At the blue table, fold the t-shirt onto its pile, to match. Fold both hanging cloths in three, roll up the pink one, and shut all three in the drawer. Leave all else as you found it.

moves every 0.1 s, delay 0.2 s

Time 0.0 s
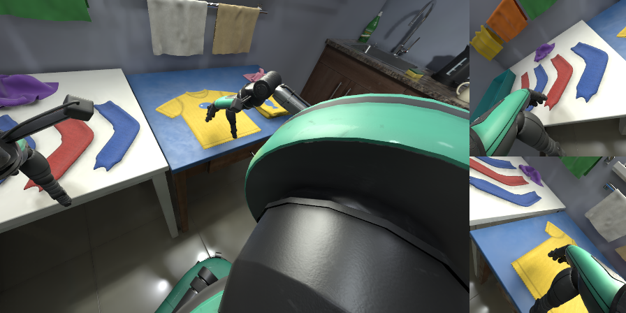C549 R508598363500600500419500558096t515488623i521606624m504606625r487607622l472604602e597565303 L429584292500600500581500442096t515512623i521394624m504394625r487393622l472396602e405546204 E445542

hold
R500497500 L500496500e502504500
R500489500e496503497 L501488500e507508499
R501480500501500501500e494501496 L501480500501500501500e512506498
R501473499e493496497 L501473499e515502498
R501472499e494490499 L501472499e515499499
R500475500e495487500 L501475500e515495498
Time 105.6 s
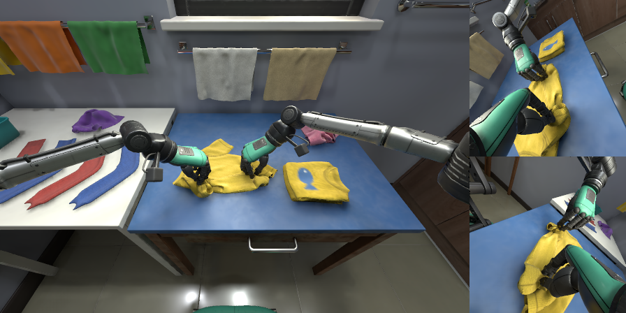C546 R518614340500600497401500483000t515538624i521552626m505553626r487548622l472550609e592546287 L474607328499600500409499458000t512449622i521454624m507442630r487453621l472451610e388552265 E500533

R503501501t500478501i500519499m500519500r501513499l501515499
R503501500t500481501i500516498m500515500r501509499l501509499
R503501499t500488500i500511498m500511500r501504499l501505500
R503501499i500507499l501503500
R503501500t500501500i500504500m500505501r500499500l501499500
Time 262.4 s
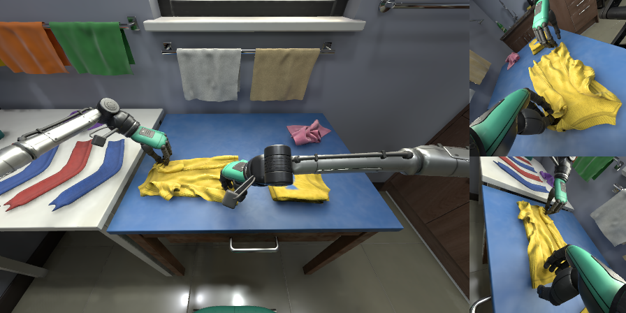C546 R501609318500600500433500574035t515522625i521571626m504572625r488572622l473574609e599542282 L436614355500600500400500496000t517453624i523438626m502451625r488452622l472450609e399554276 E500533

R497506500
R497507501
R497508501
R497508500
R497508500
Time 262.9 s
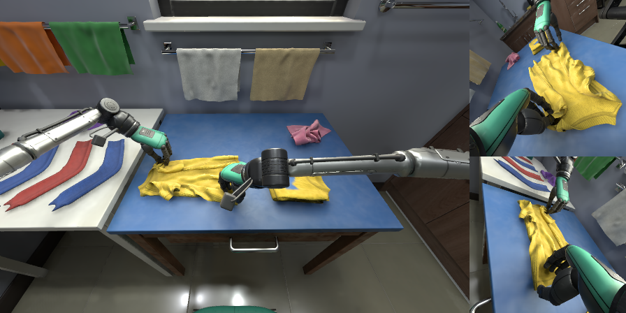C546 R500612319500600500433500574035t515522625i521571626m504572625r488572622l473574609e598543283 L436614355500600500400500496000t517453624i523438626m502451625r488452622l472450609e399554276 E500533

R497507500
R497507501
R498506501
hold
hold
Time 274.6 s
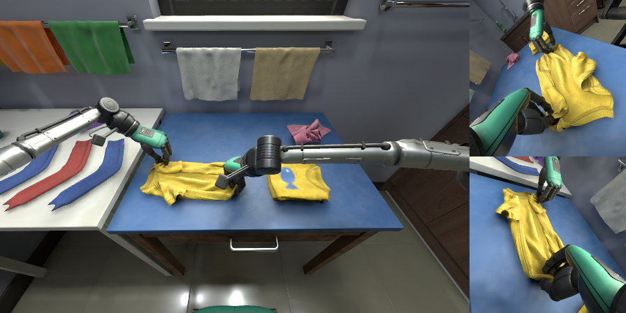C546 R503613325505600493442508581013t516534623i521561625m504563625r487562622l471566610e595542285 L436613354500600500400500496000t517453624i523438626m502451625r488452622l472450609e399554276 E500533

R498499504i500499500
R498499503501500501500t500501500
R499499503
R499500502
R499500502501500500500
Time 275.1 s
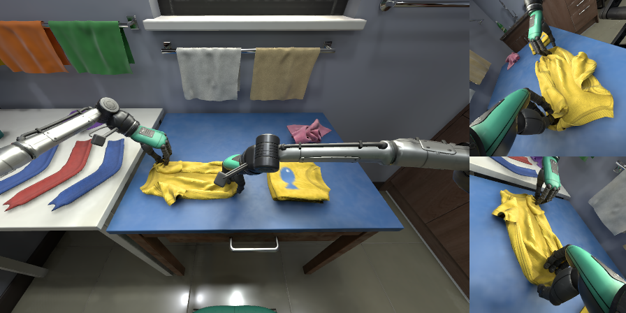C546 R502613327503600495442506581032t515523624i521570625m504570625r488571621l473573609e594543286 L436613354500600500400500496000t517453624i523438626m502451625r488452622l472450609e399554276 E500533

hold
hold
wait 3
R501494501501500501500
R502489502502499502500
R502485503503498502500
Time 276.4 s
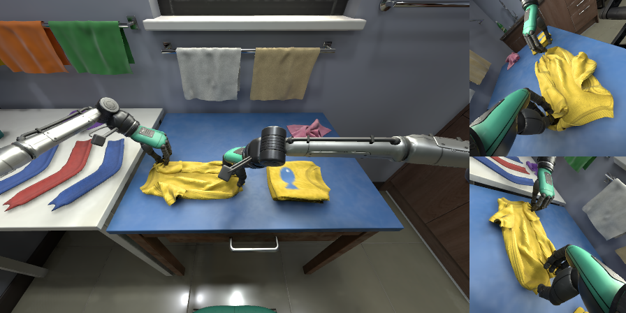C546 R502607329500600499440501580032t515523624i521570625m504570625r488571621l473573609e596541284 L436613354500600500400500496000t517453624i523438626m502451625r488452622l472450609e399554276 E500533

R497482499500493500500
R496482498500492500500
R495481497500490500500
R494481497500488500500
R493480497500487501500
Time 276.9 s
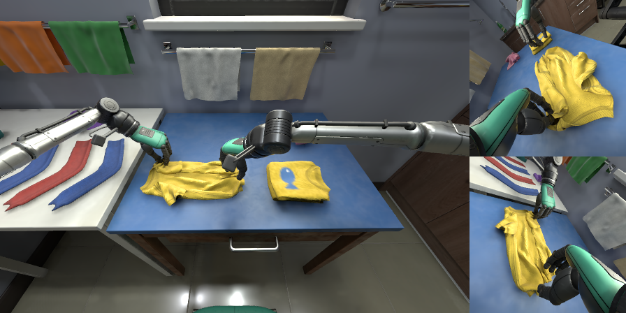C546 R501598329500600500432500573032t515523624i521570625m504570625r488571621l473573609e597536284 L436614354500600500400500496000t517453624i523438626m502451625r488452622l472450609e399554276 E500533

R493481496499487500500
R496487498500491500500
hold
hold
hold
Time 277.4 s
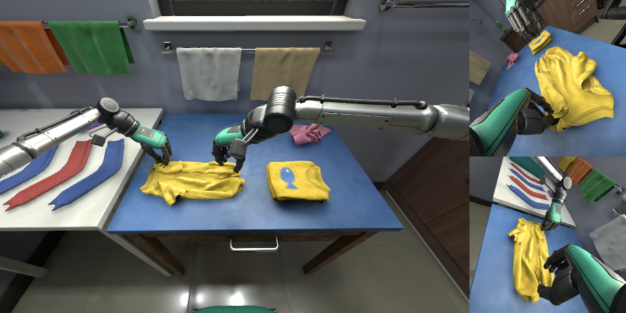C546 R498589328500600500419500558032t515523624i521570625m504570625r488571621l473573609e597533284 L436614354500600500400500496000t517453624i523438626m502451625r488452622l472450609e399554276 E500533

R490501496499497501500t500494500i500506500m500506500r500506500l500506500e493498504
R481502492498494501500t500490500i500510500m500510500r500510500l500509500
R475503491497493501500l500508500
R476505492497493501500l500505500
R477505492498493502500l500502500
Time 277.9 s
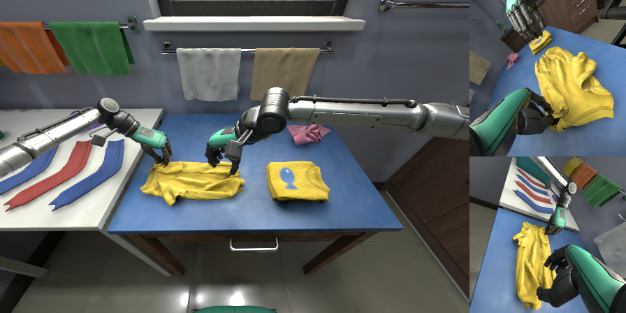C546 R493590326499600498415500553046t515517624i521578625m504578625r488578621l473580609e595533285 L436614355500600500400500496000t517453624i523438626m502451625r488452622l472450609e399554276 E500533

R478504492498493502500
R478504492497493502500
R479505493497493501500
R480506494498493501500
R480505494498493501500e484504506
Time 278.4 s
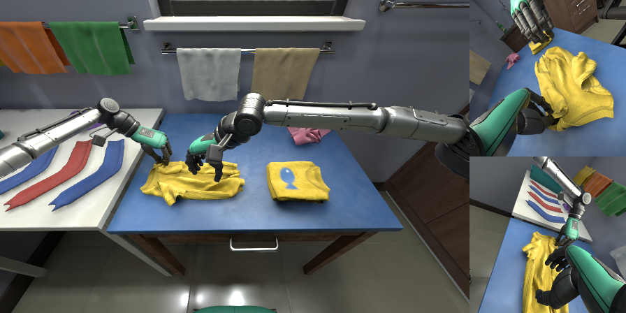C546 R482592322497600493409500542052t515514624i521580625m504580625r488580621l473583609e586536290 L436614355500600500400500496000t517453624i523438626m502451625r488452622l472450609e399554276 E500533

R481505493498493502500e483504506
R481506494497493502500
R482506495497494501500
R483506495497494501500
R484506495498493501500
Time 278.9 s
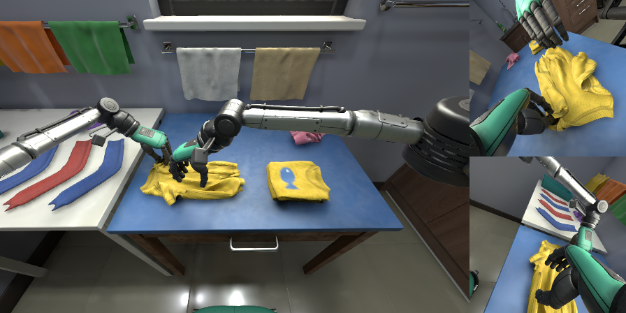C546 R472595319497599488405500530052t515514624i521580625m504580625r488581621l473583609e577539293 L436614354500600500400500496000t517453624i523438626m502451625r488452622l472450609e399554276 E500533

R484507495497493501500
R485507496497494501500
R485508496497494501500
R486508496498494501500
R486508496498494501500
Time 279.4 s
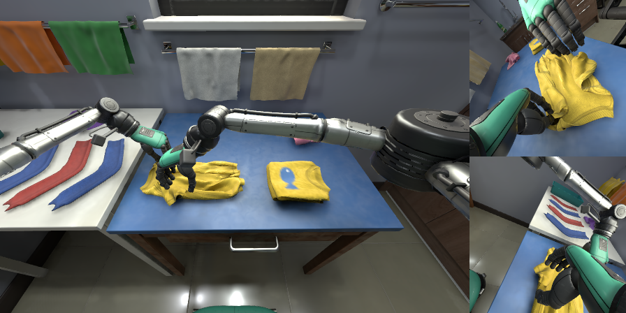C546 R464599316497598483402500519052t515514624i521580625m504580625r488581621l473583609e569544295 L436614354500600500400500496000t517453624i523438626m502451625r488452622l472450609e399554276 E500533

R487508496497494500500
R488509497497494500500
R488510497497493500500
R489509498497494501500
R493506498
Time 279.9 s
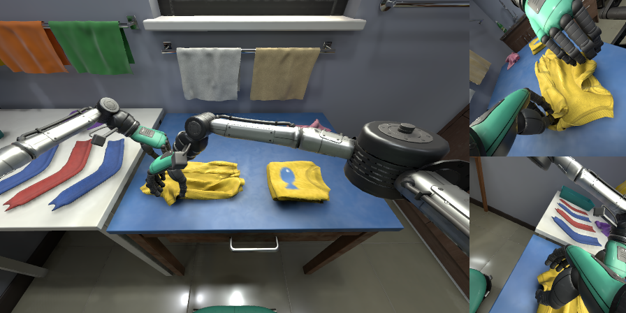C546 R457603314499598478400500508052t515514624i521580625m504580625r488581621l473583609e560549295 L436614354500600500400500496000t517453624i523438626m502451625r488452622l472450609e399554276 E500533

R498502499500499500500
hold
hold
hold
R500502501
R500506501
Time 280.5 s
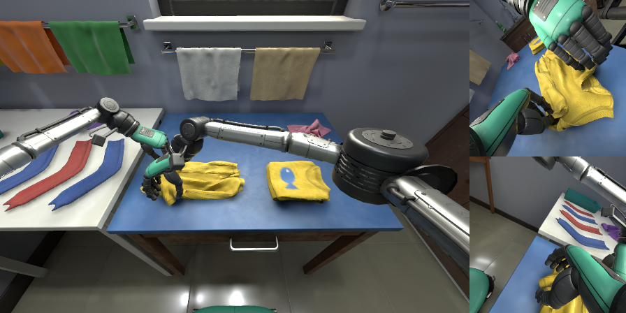C546 R454605314500597476400500503052t515514624i521580625m504580625r488581621l473583609e555552294 L436614354500600500400500496000t517453624i523438626m502451625r488452622l472450609e399554276 E500533

R500509500
R501511500e499502499
R501511501
R501512501
R500512500
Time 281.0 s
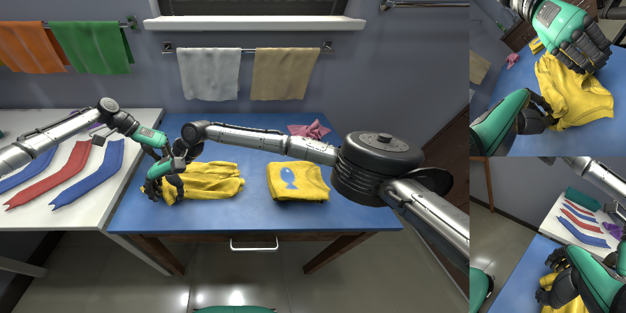C546 R455609314500597476400500503052t515514624i521580625m504580625r488581621l473583609e555553294 L436614354500600500400500496000t517453624i523438626m502451625r488452622l472450609e399554276 E500533

R500511501
R501509501
R501508500
hold
hold
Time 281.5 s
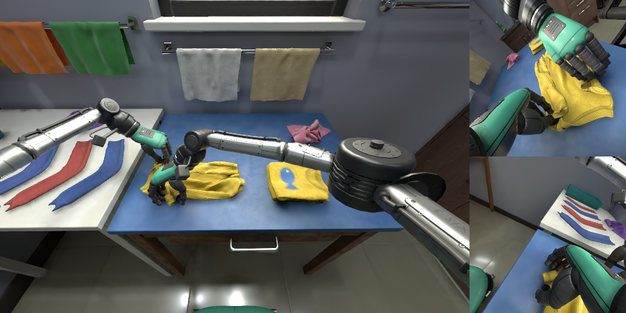C546 R455615315500597476400500503052t515514624i521580625m504580625r488581621l473583609e554556293 L436614355500600500400500496000t517453624i523438626m502451625r488452622l472450609e399554276 E500533

hold
hold
Rt500506500i500495500m500495500r500495501l500496500
hold
Ri500495500m500495500l500496500
Rt500504500i500495500m500495500r499495500l500496500
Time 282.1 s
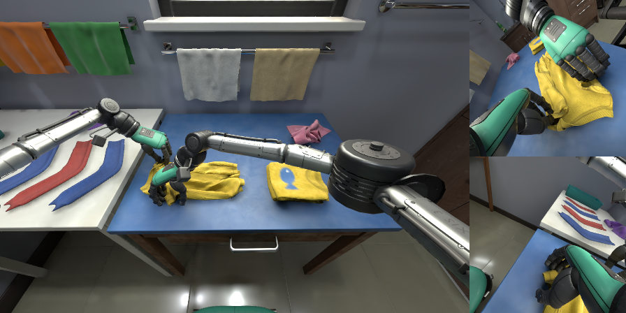C546 R455615315499597477400500503049t515515624i521579625m504579625r488580621l473582609e554557293 L436614355500600500400500496000t517453624i523438626m502451625r488452622l472450609e399554276 E500533

Rt500504500i500495500m500495500l500496500
Ri500495500m500495500r500495500l500496500
Rt500504500i500495500m500495500r500495500l500495500
R501503500t500504500i500495500m500495500
Rt500504500i500495500m500495500r500496500l500495500
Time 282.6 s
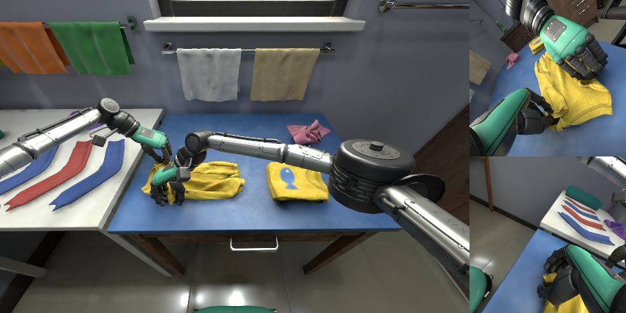C546 R455615315499597477400499503032t515522624i521570625m504570625r488575621l472574609e554557293 L436614355500600500400500496000t517453624i523438626m502451625r488452622l472450609e399554276 E500533

Rt500504500i500495500m500495500r500496500l500495500
Rt500504500i500495500m500495500l500495500
Rt500505500i500495500m500495500r499496501l500495500
Rt500505500i500495500m500495500l500495500
Rt500504500i500495500m500495500r500496501l500494500
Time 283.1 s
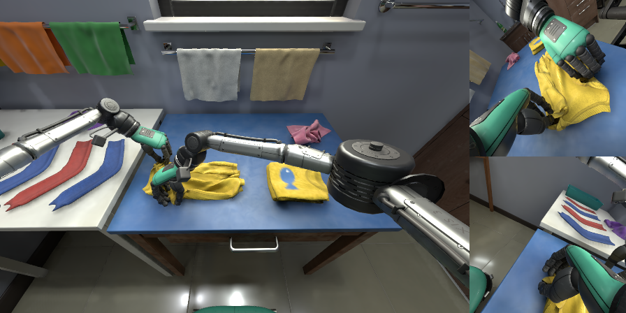C546 R455615315499597477400500503020t515528624i521562625m504563625r488571621l472567609e554557293 L436614355500600500400500496000t517453624i523438626m502451625r488452622l472450609e399554276 E500533

Rt499505500i500495500m500495500r500495500l500494500
Rt499505500i500494500m500495500r500495500l500494500
Rt500505500i500494500m500495500r500495500l500494500
Rt500505500i500494499m500495500r500496500l500494500
Rt500505500i500494499m500495500r500496500l500494500
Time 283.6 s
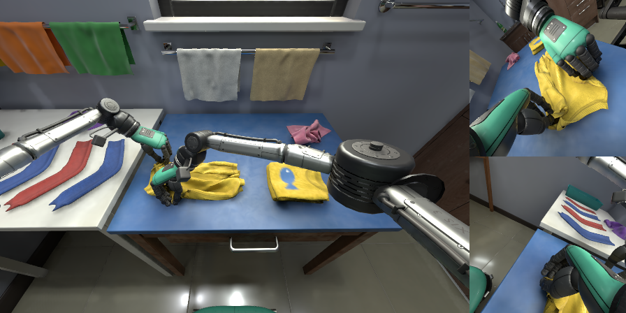C546 R455615315499597477400499503005t515535625i521555626m504555625r488566621l472559609e554557293 L436614355500600500400500496000t517453624i523438626m502451625r488452622l472450609e399554276 E500533

Rt500506500m500495500r500496501l501494500
Rt500508499
Rt501511496i499494498m500497498r499494501
Rt503526489i498486494m501493495r499489500
Rt505538481i498479490m501489494r500488500
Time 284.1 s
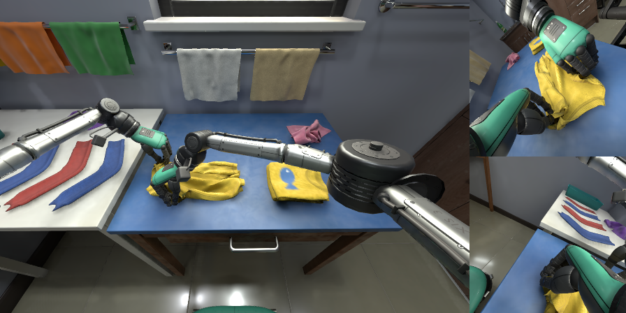C546 R455615315499597477400500503000t515537626i521551626m504549627r488560622l473549610e554557293 L436614355500600500400500496000t517453624i523438626m502451625r488452622l472450609e399554276 E500533

Rt506541478i499477489m501489494
hold
hold
Rr501497498
hold
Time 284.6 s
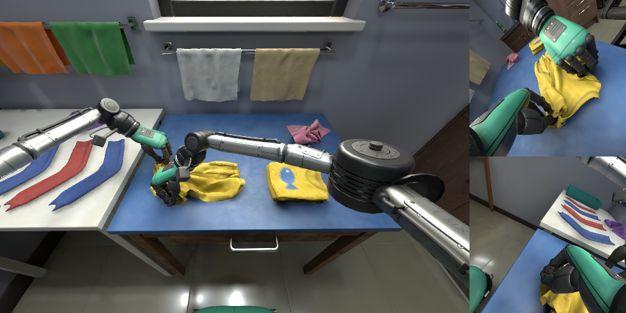C546 R455615315499597477400500503000t516542625i522550626m507548625r488546621l473549610e554557293 L436614355500600500400500496000t517453624i523438626m502451625r488452622l472450609e399554276 E500533

Rr500498499
hold
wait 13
R500494500
R500488501501500500500
R499483502
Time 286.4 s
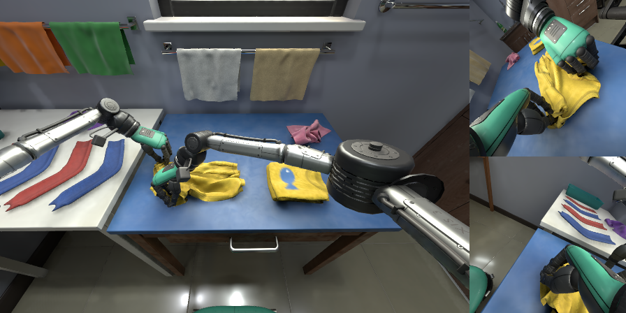C546 R455616315500597476400500503000t517542625i522550626m507548626r488543619l473549610e554557293 L436614355500600500400500496000t517453624i523438626m502451625r488452622l472450609e399554276 E500533

R499483502501500500500
R499485503502500500500
R499487504
R499488506502500500500
R499488508502499500500e497490502
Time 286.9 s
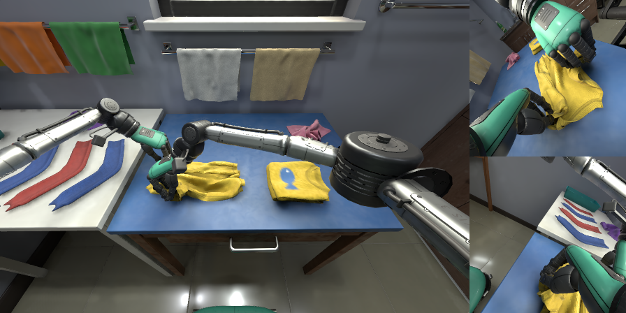C546 R454608316499598479400500503000t517542625i522550626m507548626r488544620l473549610e555553294 L436614355500600500400500496000t517453624i523438626m502451625r488452622l472450609e399554276 E500533

R498489511503499500500
R498490513503500500500
R498491514503500500500
R498493515503500500500
R498494515
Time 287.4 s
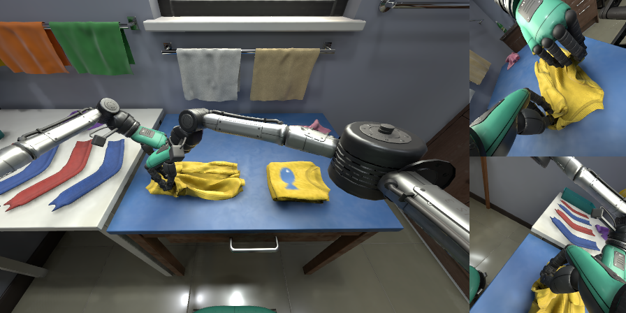C546 R454603321499598483400500503000t517542625i522550626m507548626r488544620l473549610e553549295 L436614355500600500400500496000t517453624i523438626m502451625r488452622l472450609e399554276 E500533

R499496514502500500500
R500498513502500500500
R500500512503500500500
R500501511
R500502511502500500500
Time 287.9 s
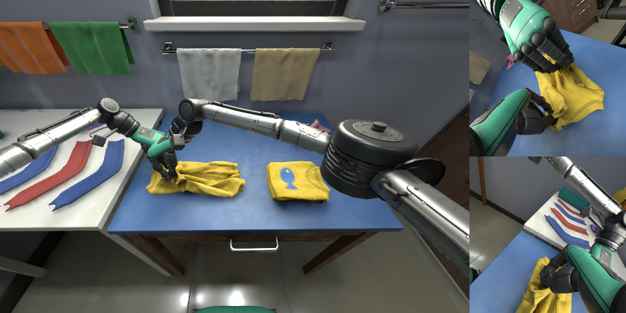C546 R453601328500599486400500503000t517542625i522550626m507548626r488544620l473549610e549548295 L436614355500600500400500496000t517453624i523438626m502451625r488452622l472450609e399554276 E500533

R501504511502500500500
R501505511502500500500
R502506510502500500500
R502507510
R502509510502500499500
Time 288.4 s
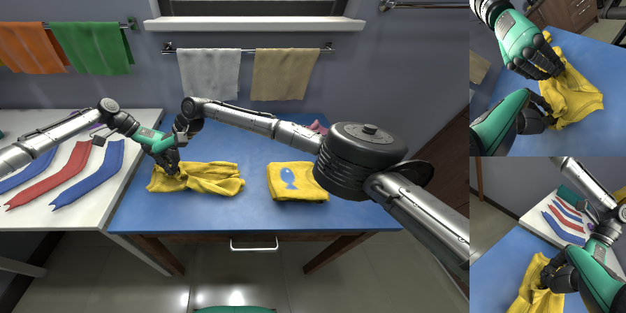C546 R453602335499599489400500503000t517542625i522550626m507548626r488544620l473549610e546549294 L436614355500600500400500496000t517453624i523438626m502451625r488452622l472450609e399554276 E500533

R502509509
R501506505
hold
R500500500
hold
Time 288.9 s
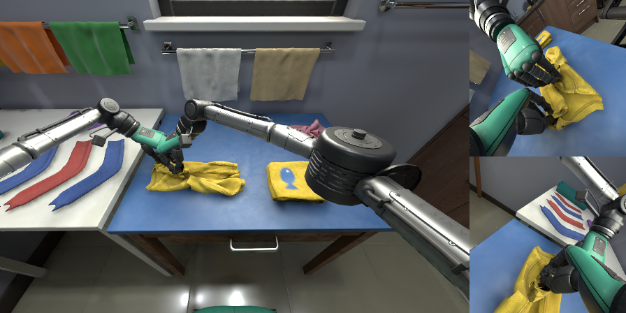C546 R454606339500600491400501503000t517542625i522550626m507548626r488544620l473549610e543551293 L436614355500600500400500496000t517453624i523438626m502451625r488452622l472450609e399554276 E500533

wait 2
R500495494
R500491488499500500500
R499489484498500500500e512493503
R499490484e510493503
R499491485498500500500e509495502
R499493486e508497502
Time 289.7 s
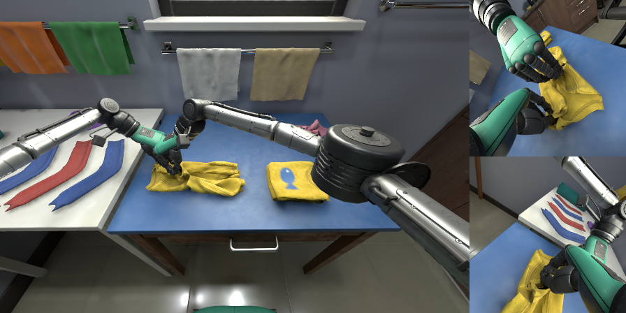C546 R454604335500599490400501503000t517542625i522550626m507548626r488544620l473549610e546550294 L436614355500600500400500496000t517453624i523438626m502451625r488452622l472450609e399554276 E500533

R499494486e507497501
R499495486498499500500e507498500
R499496486e506498500
R499499486498500500500
R498499486
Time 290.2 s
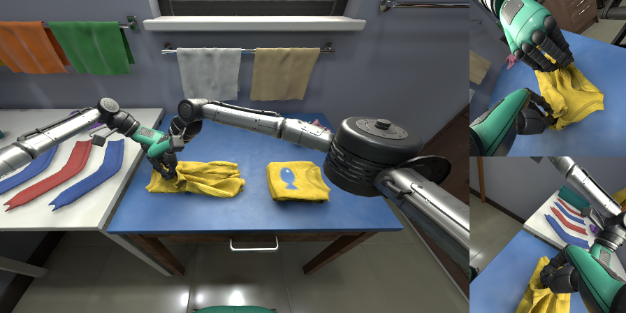C546 R454600328500599488400501503000t517542625i522550626m507548626r488544620l473549610e551547295 L436614355500600500400500496000t517453624i523438626m502451625r488452622l472450609e399554276 E500533

R498500486499500500500
R499502487
R499503487499500500500
R499505487
R498506487498500500500
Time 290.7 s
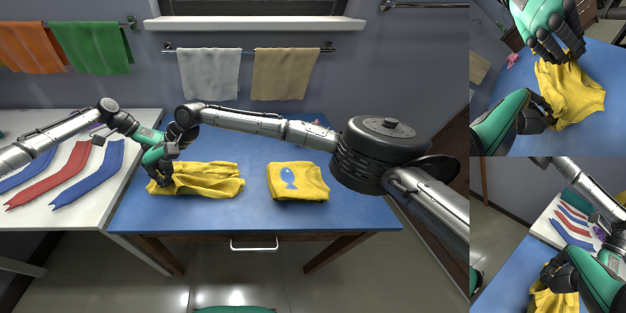C546 R453600321500599486400500503000t517542625i522550626m507548626r488544620l473549610e553547295 L436614355500600500400500496000t517453624i523438626m502451625r488452622l472450609e399554276 E500533

R498507488
R498508488
R499509488
R499511488e502502500
R498512488499499501500e501503499
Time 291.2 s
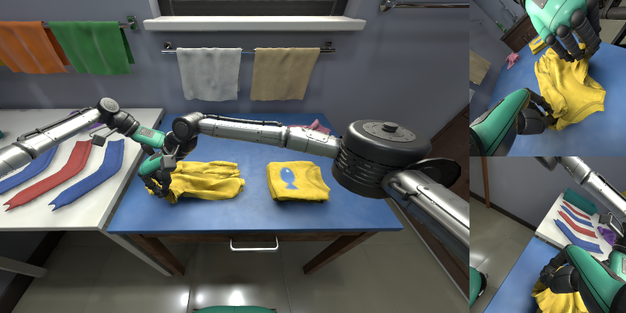C546 R452603315500599483400501503000t517542625i522550626m507548626r488544620l473549610e554549295 L436614354500600500400500496000t517453624i523438626m502451625r488452622l472450609e399554276 E500533

R498513490
R499508493
hold
hold
hold
